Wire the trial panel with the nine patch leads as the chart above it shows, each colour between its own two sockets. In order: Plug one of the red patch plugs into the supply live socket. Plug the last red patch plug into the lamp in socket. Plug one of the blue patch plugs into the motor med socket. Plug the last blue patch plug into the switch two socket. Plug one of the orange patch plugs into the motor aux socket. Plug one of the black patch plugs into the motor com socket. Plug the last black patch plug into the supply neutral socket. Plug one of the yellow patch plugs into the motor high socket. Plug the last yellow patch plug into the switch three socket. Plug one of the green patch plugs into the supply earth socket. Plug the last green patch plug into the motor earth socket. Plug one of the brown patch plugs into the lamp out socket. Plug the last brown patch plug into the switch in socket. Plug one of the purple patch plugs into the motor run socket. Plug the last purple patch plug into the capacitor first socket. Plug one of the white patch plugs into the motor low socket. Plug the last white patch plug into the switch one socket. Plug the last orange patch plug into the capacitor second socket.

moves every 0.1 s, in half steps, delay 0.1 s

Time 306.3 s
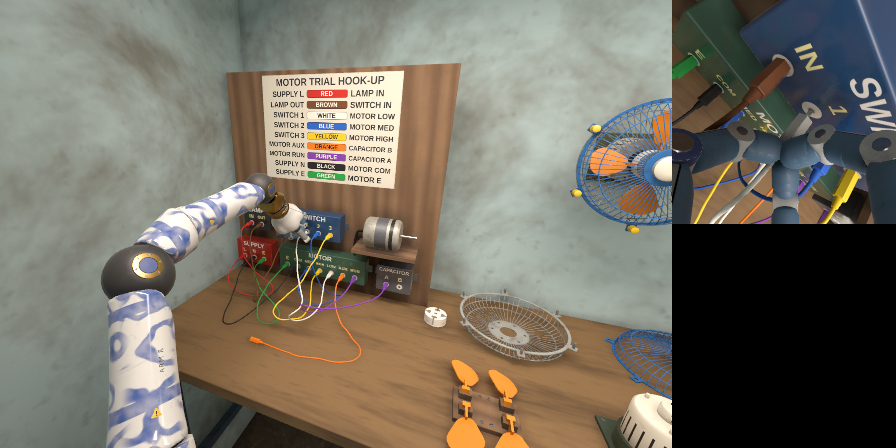C519 R474580471530571563593464496001t500490633i505503630m492506633e426554358

Rt500506496i495497497m508494494
Rt500507495m509494493
hold
R501500503
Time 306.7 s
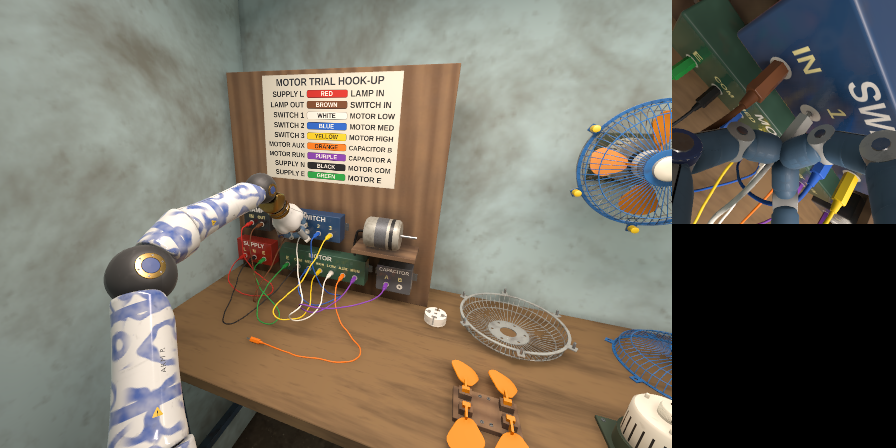C519 R474580472530571564593464496001t500490633i505503630m492506633e427555359

hold
hold
hold
R501500503t500509494i492495494m512492490
Rt500515488i484491485m520488481
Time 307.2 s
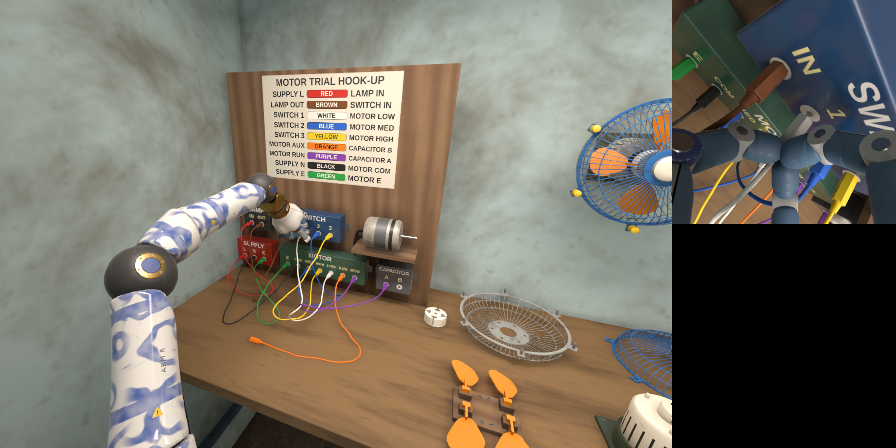C519 R474580472530571564593464496001t500490633i505503630m492506633e427555359

R502500505t500522481i477487475m526484470
R504500508m527483469
R505500510t500522480
R507500511
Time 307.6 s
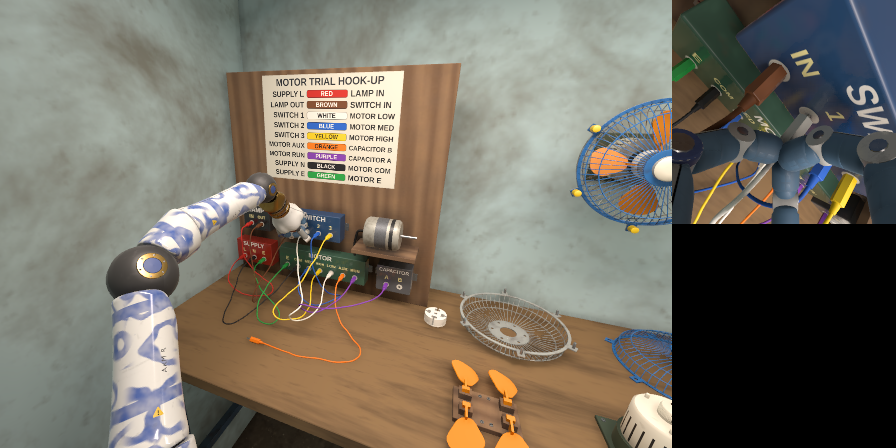C519 R474580472530571563593464496000t500491633i504503629m492506633e427555359

R506500513
R506500513
R506500513
R506500515
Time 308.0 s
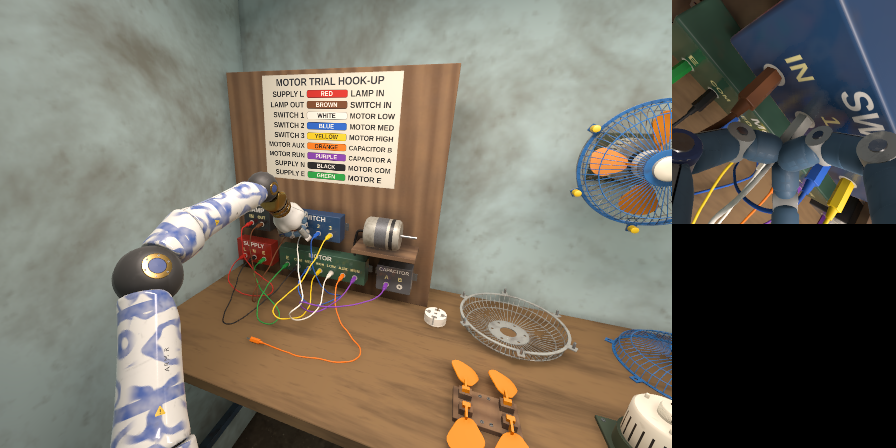C519 R475580473530571563593465496000t500490633i503502629m492506633e428556361

hold
hold
hold
R504502508
R502502501t500517486i485491484m522487478
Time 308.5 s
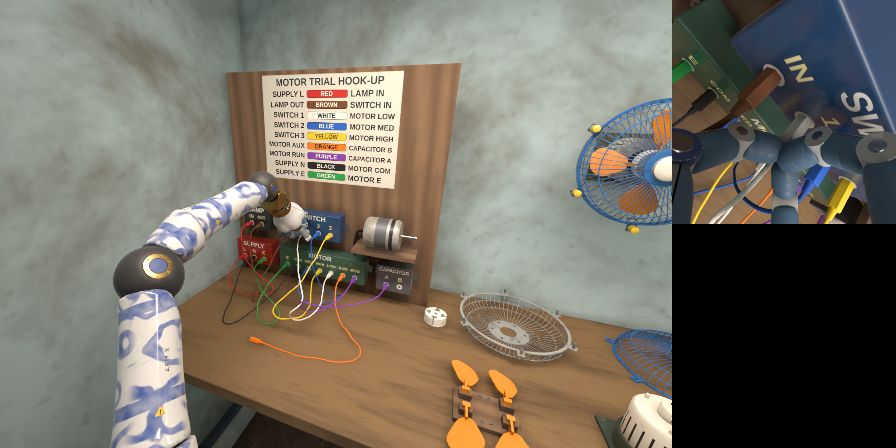C519 R475580473530572563593465496000t500490633i503502629m491506633e429556361

R501500498t500504495i498499497m508495492
R501500498t500495499i509505503m497501499
R501498498t500494499i511506503m495502499
R498494495t500493500i509505503
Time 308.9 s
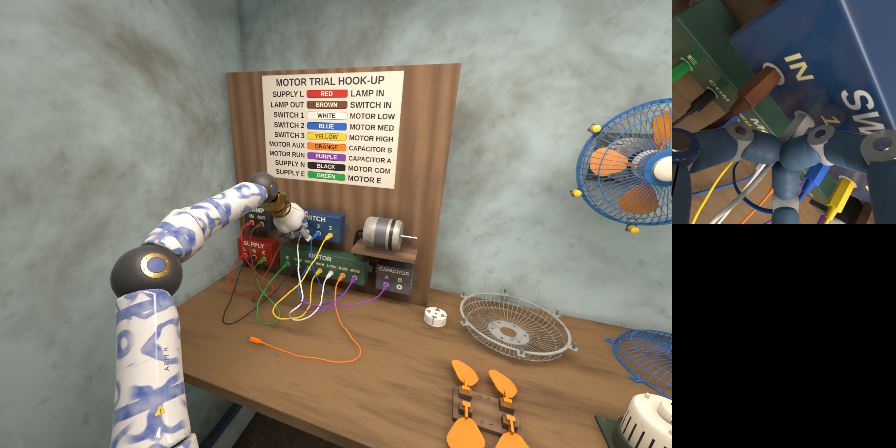C519 R475580473530571564593464496004t500489632i507504630m491506632e428555360

R494484481500498500500t500495501i505503502
R489478465500492500500t500496501
R485480444497480501500t500499501
R485490432495470502500t500498500i503502500m497501500
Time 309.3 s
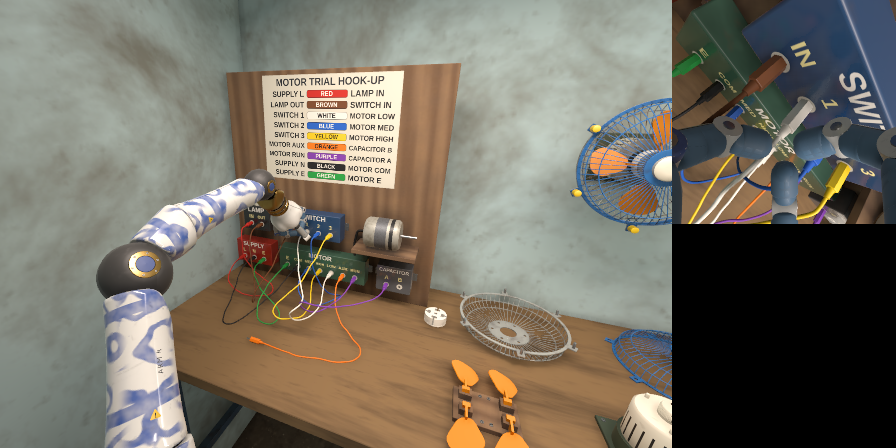C519 R473577468527571565593464500016t500482632i514508632m487508632e427552356

R489508422493458502500
R488524418493448502500m497501500
R489534414491440501500
R489542416489438501500
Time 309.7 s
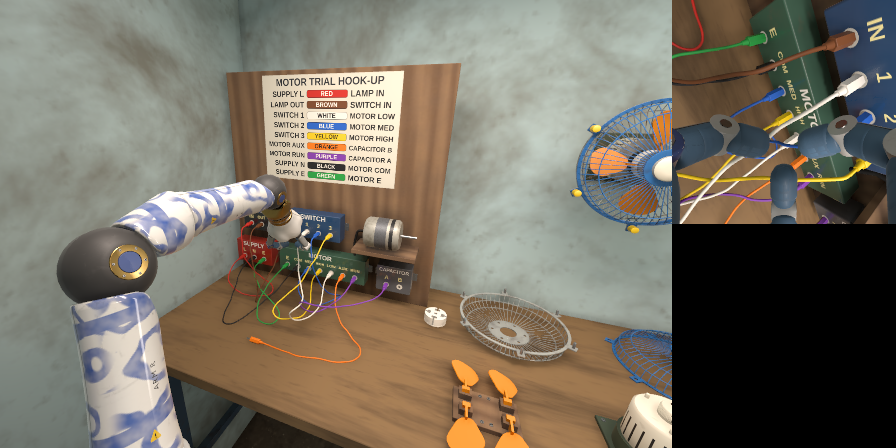C519 R470579451504574568588466532021t500481632i516509632m484509632e434539336

R489546420489436501500
R489550420491436501500
R490552425492436499500
R490554425490434499500
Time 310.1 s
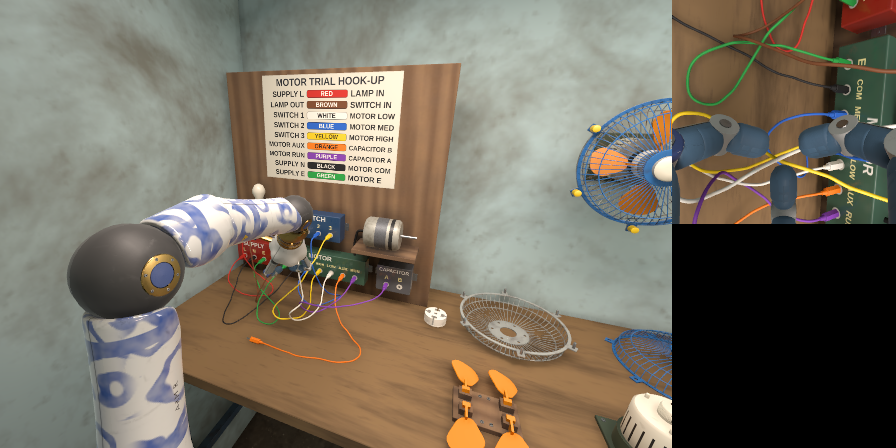C519 R466590434475577559564467570022t500481632i516510632m484509632e450533323

R489556428491436497500
R490560431491438497500
R488562437493442496500
R486562447493446496500e494508536
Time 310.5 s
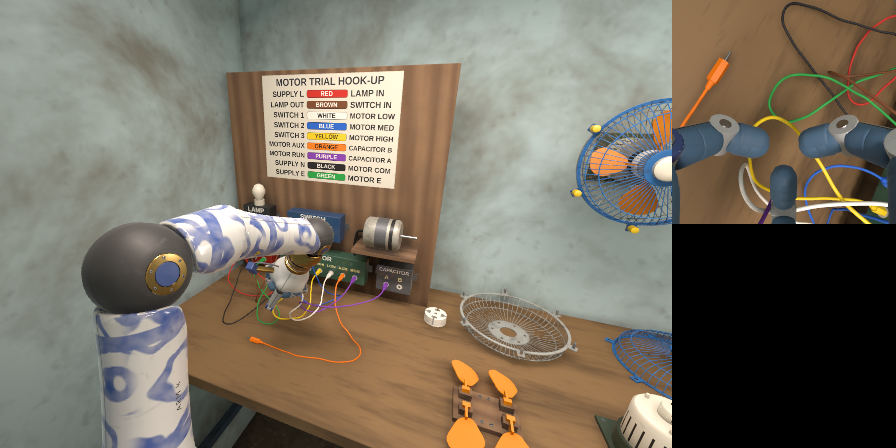C519 R463603418455581538524470592022t500481632i516510632m484509632e451533325

R486560455495456496500e492510535
R486558468496468499500e489510532
R483550482496478499500e488510528
R488540492497488497500
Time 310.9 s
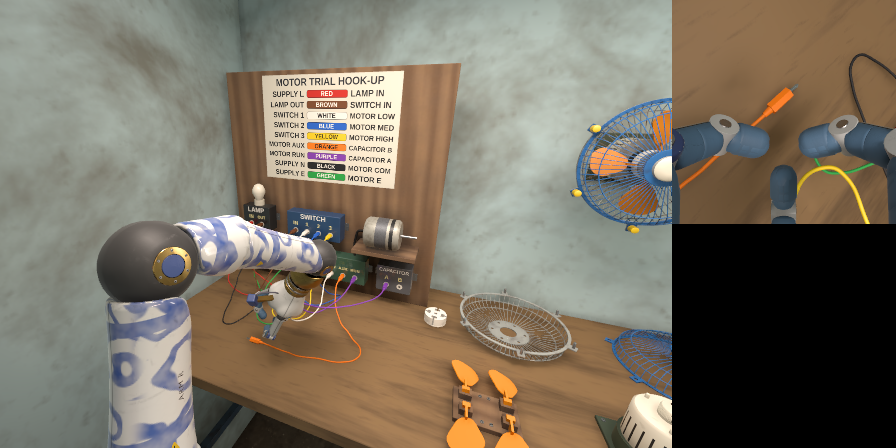C519 R459615409448582522495472596022t500481632i516510632m484509632e450535331

R492524497
R496508499500498500500
hold
hold
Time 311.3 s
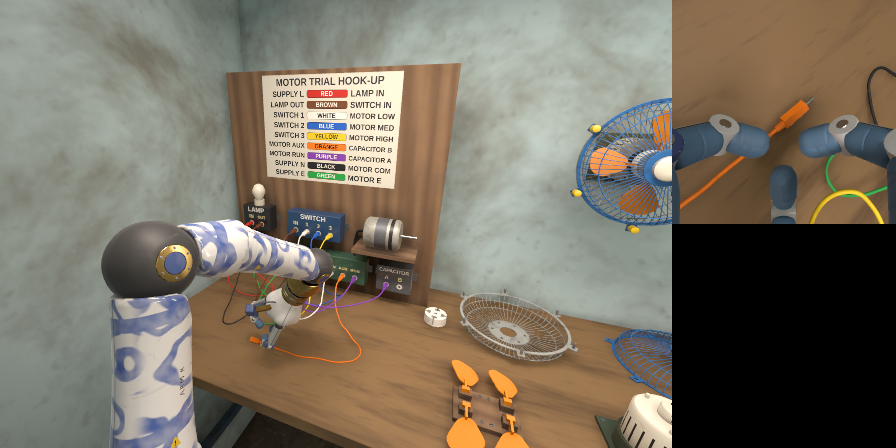C519 R458620408448583519491472596022t500481632i516510632m484509632e449536334

R494508506
R488518511
R485526514
R483528513499502502500
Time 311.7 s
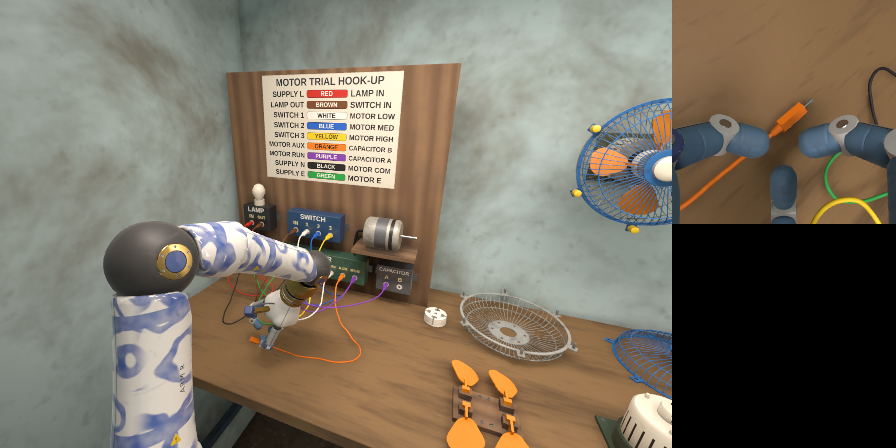C519 R456622410448583519491472596022t500481632i516510632m484509632e448537336

R483528511
R487528508
R490524505
R495520502
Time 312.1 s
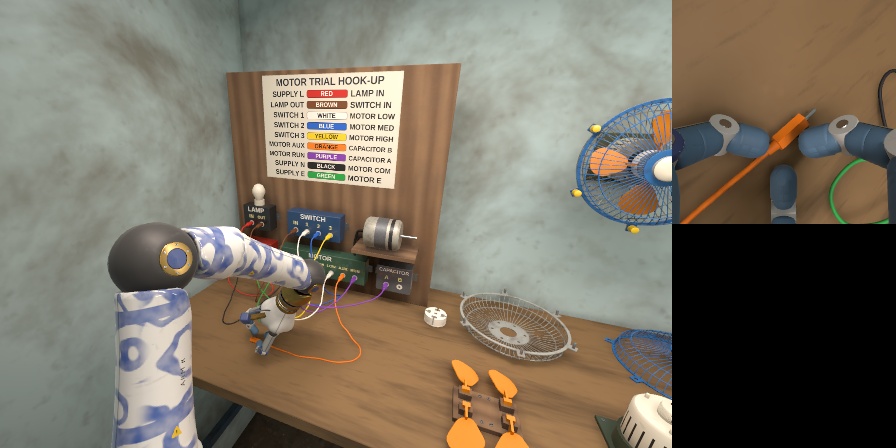C519 R453628412447583519492473596022t500481632i516510632m484509632e445539341

R497514501e488506511
R500510500e486506510
Rm499500501e491506508
Rt500505501i496497500m503498501
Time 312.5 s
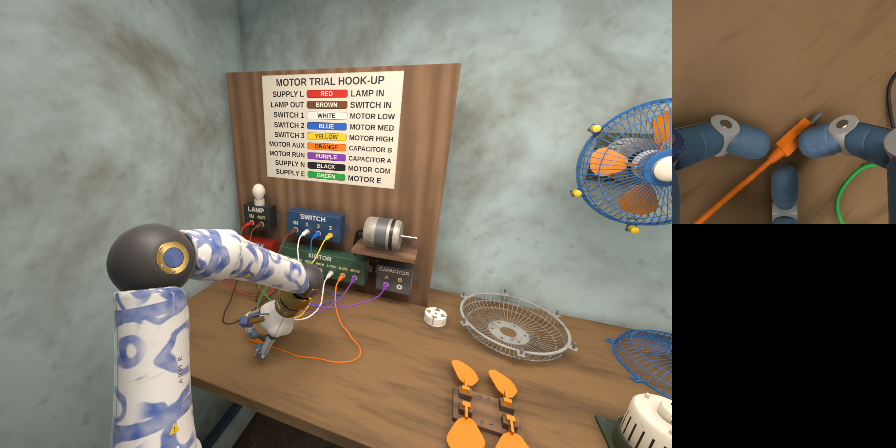C519 R453630412447583520492473596021t500481632i516510632m484510632e443540343

R497508501
Rm503497501
Rt500504500i496498500m503496500
Rt500504500i496498500m503496500
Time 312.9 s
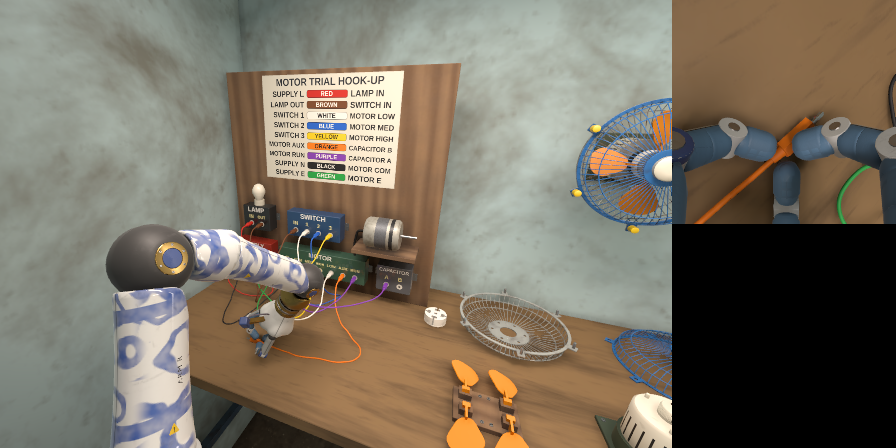C519 R453630412448583519492473596013t500486632i513507633m488509633e443540343

Rt500504500i496498500m503496500
Rt500504500i500501500m503496500
Rt500500499i499500499m500498499
Rt500502498i496498497m503497496
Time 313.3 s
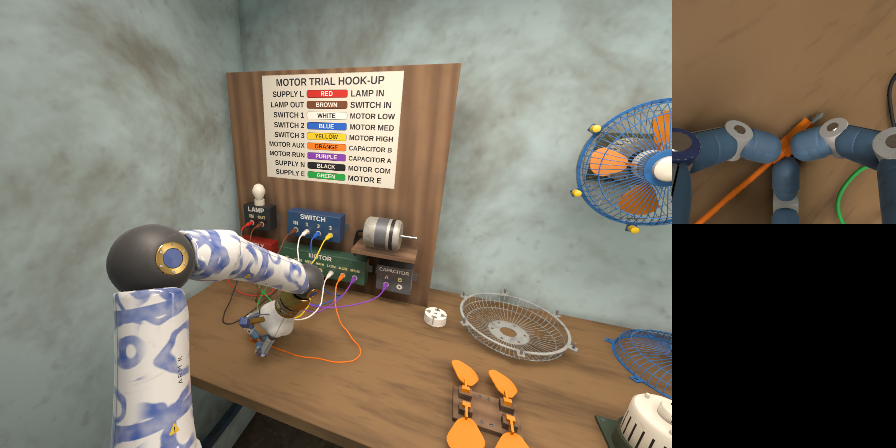C519 R453631412447583520492472596008t500489633i512507633m491507633e443540343

Ri494497497m504496496
R498504499i495497498
R498500499i497498499m503497498
R497496501i498498500
R497490501
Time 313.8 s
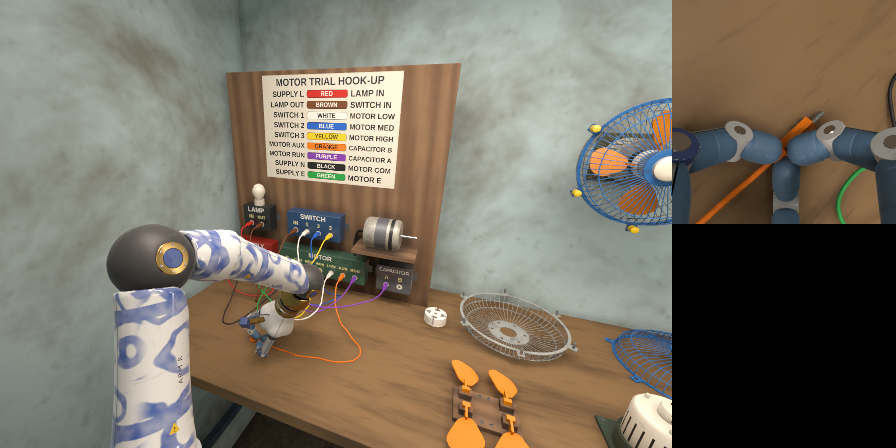C519 R453631412447583520492472596006t500489632i509505630m491507632e443540343

R500484500i501500502m502497498
R501476498
R500470500t500502499i499500500
R500462500m501498499
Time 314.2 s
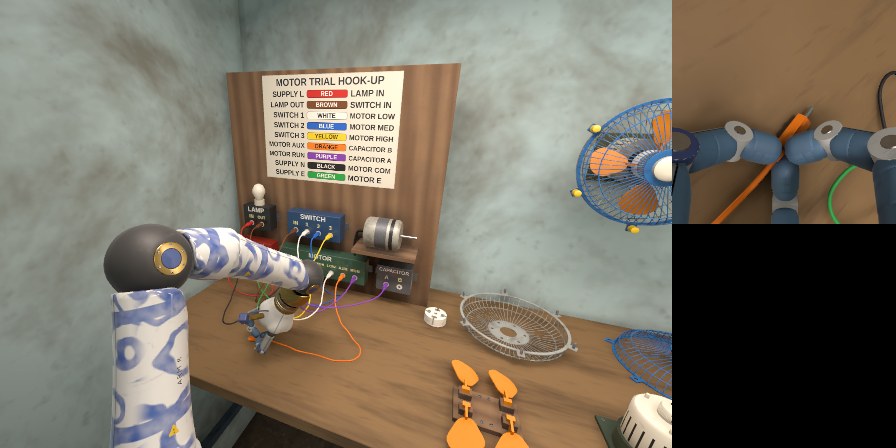C519 R452628412447583519492473596005t500489632i509505631m491506632e443539341

R500466500
R500482500
Rm502498498
Ri499499499m503498498
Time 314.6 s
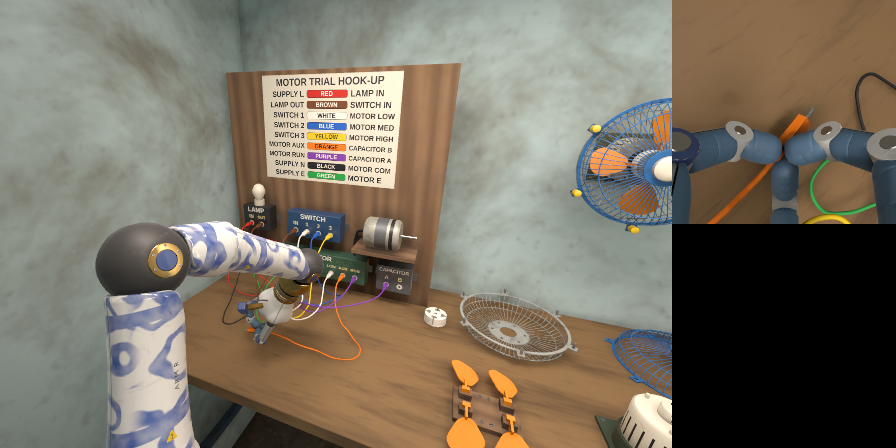C519 R452621412447583519492473596005t500489632i508505631m491506632e444538338

hold
hold
Rt500503499i499500500
Rt500502499i500501501
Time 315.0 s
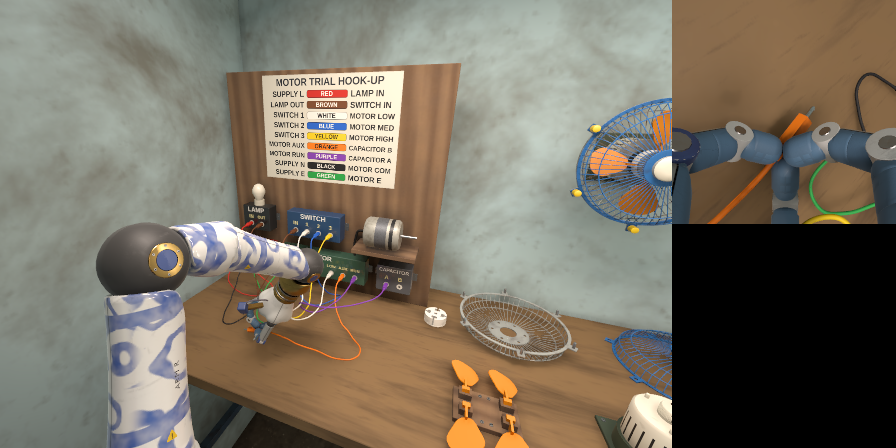C519 R452621412447583519492473596004t500490632i508504630m492506632e444538338

R504488499t500504498i498499499m504496497
R508470501502504501500
R518456502502512501500m505496497
R532452500501520503500t500504498i498499499m505496496
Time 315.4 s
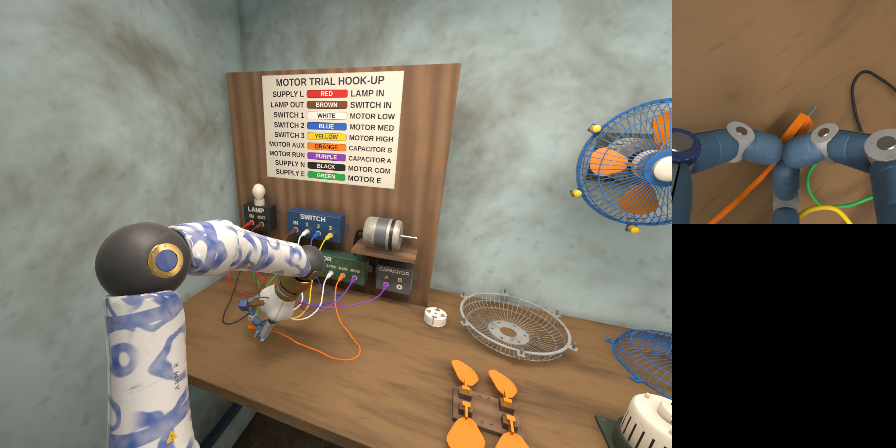C519 R453618412447583520493472596002t500490632i506504629m492506632e445537336

R551452500501528503500e526486467
R567456502501538503500e529486465
R581464504503546503500e526488467
R591472506503552503500
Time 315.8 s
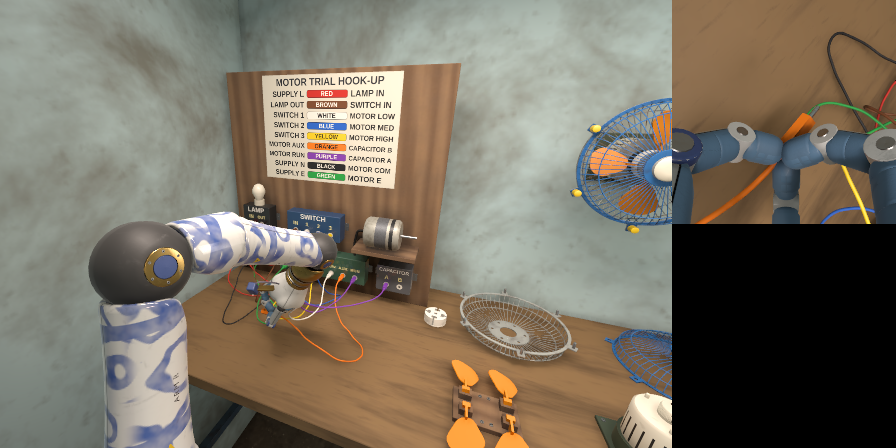C519 R461609413450582529509471595002t500491632i506504629m492506632e449534329

R595478505505556504500t500505497i497498499m506495495
R595486505506556502500i496498498m507494495
R597494506506556502500t500506496m508494494
R596500510506556500500i496497497e505500498
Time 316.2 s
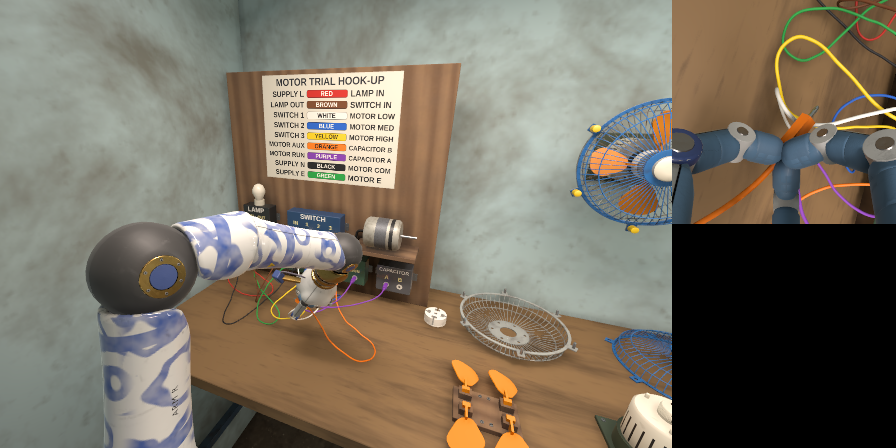C519 R484603415465579551550470581002t500491632i506503630m492506633e453533324

R597506512506556500500e499502508
R597510514506556500500
R597516520505556498500
R596520522505554498500
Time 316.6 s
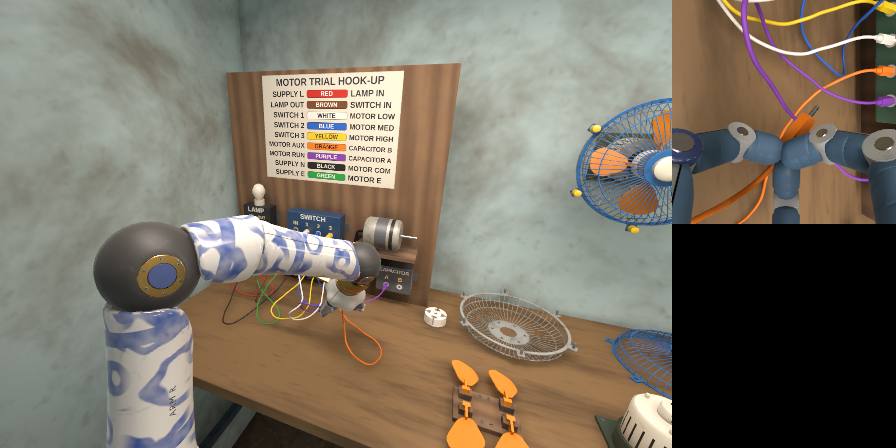C519 R503604417485576563576468557001t500491632i506503630m492506633e453534328

R594524528505552498500
R591526535505548498500
R584524544505542498500
R574524549503536497500
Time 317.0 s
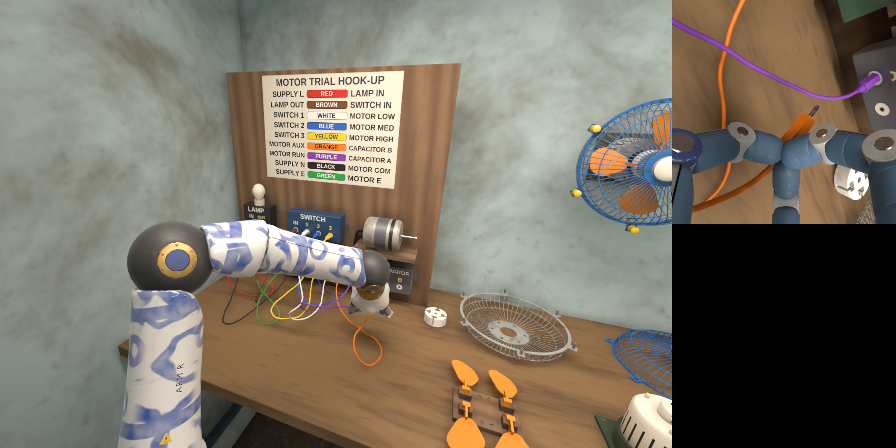C519 R526609423513574566592467519001t500491632i506503630m492506633e450539343

R559520550503526497500
R544516551503516497500
R534510548503510497500
R521506543501506498500
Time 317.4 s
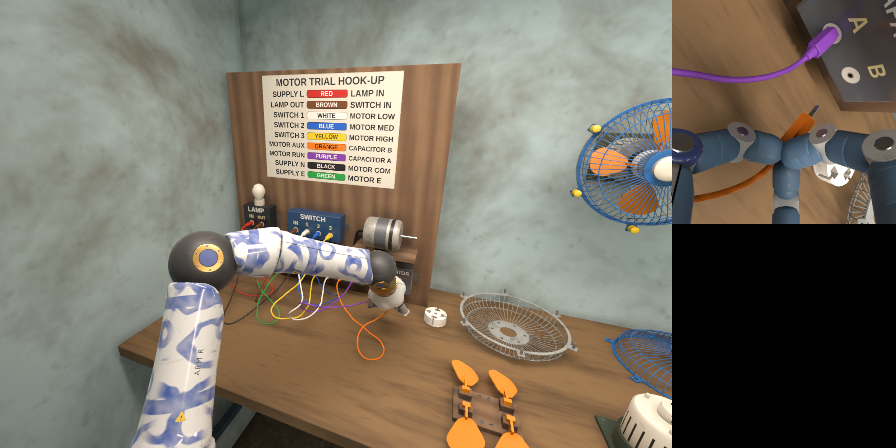C519 R540612433527573563594466499001t500491632i506503630m492506633e453549359

R512502532
R505502516t500505497i497498499m507494495
Rt500504497i498499499m506495495
hold
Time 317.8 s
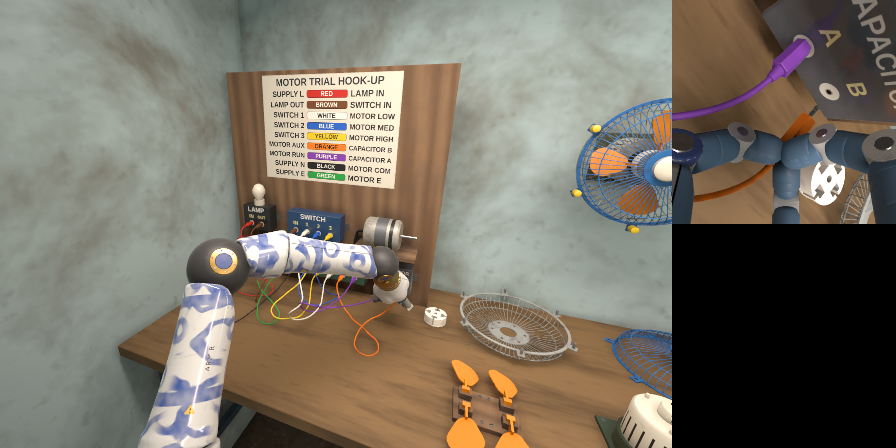C519 R544613440529572562594465496001t500491632i506503630m492506633e455553364

Rt500505497m506495495
hold
hold
R501496504497502501500
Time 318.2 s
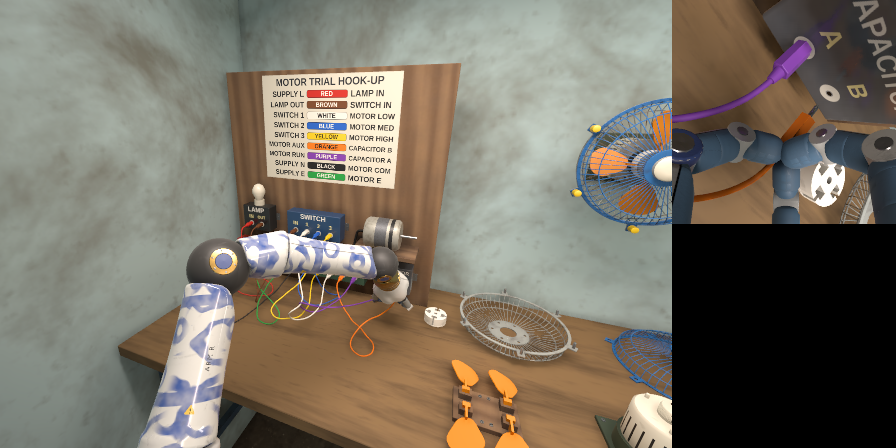C519 R544613440529572563594465496001t500491633i506503630m492506633e455553364

R502494507495504502500
R503494510492504504500
R503494510492502504500
R504498508495502502500
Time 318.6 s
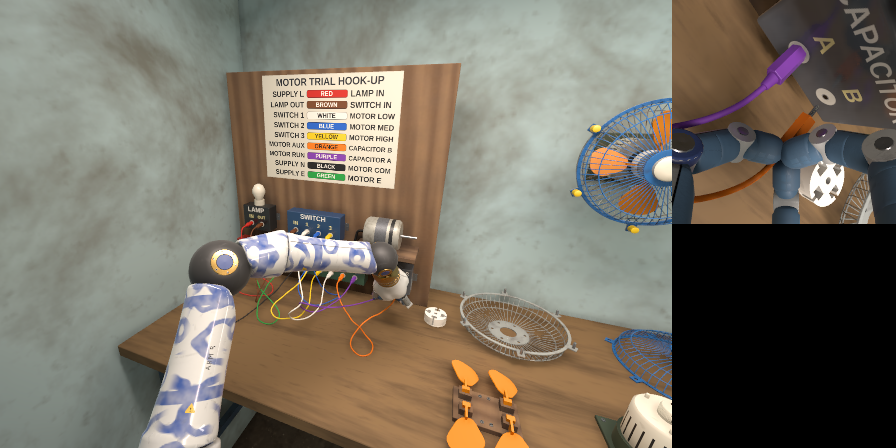C519 R544612441529575560594466496001t500491633i506503630m492506633e455555366

R504498508
R504500508
R503500510
R503498510
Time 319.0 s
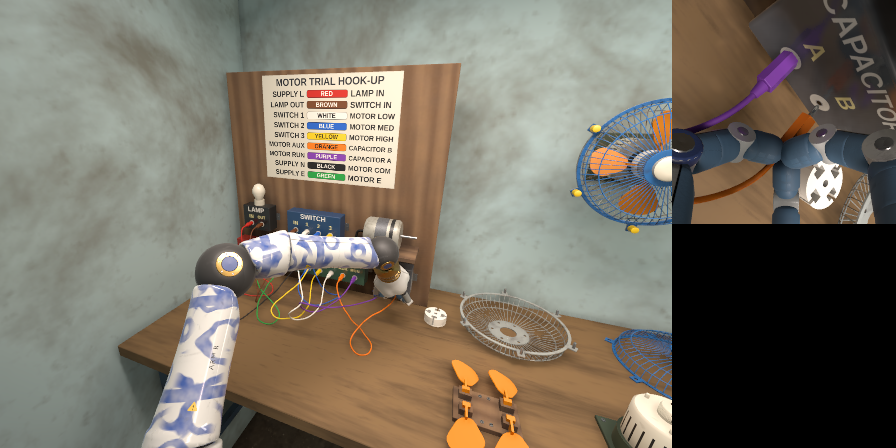C519 R545612443529576558594467496001t500491633i506503630m492506633e456557368

R503498510
R504500508
R504500508i497498499m507494495
Rt500506496i496498498m508494494
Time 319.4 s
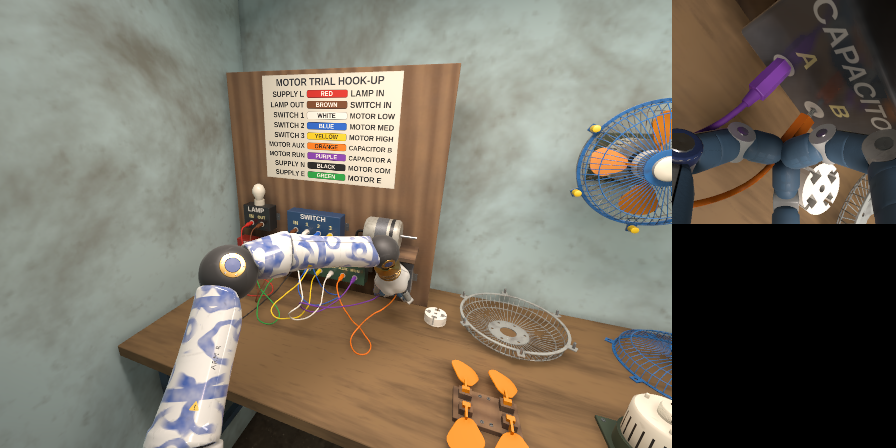C519 R545612445529576558594467496001t500491633i506503630m492506633e457558369

Rt500507496i495497497m509494493
R502502505
hold
Rt500509494i493496495m511492491
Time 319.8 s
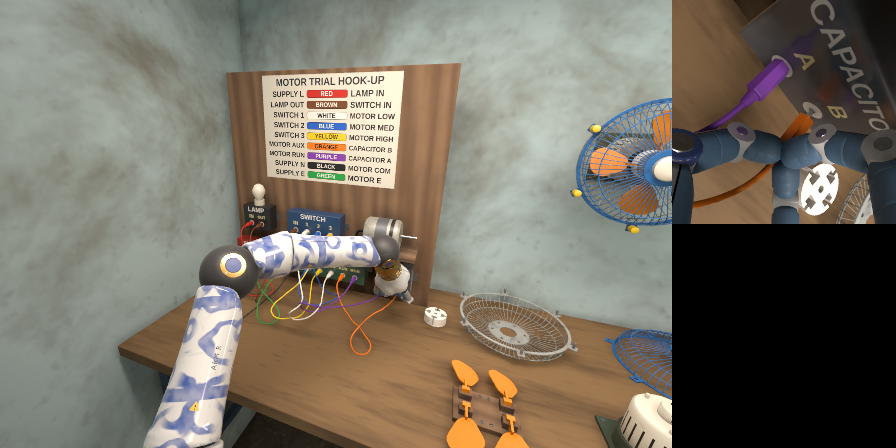C519 R545612445529576558594467496001t500491633i506503630m492506633e457558369

R501502503505500498500t500515488i485491486m519487481
R502504501512500496500t500522481i478487476m526483470
R503504503515500493500m526483469
R504502508513500492500m527483469
